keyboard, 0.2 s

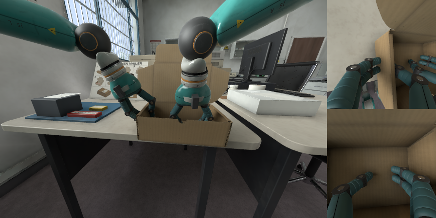R 87 159 322, 9 93 35, 99 -7 -9, 41, tips 0 -28 144, 12 29 146, -12 31 147. L -63 137 346, 42 87 25, 90 -37 -21, 16, tips 0 25 145, 12 -8 146, -12 -8 146. Base. Head 7 18. Camera 183, 0 31 95, 100 0 0

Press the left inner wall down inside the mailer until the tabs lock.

R> z17 L> r4 x16 index 0 -1 1
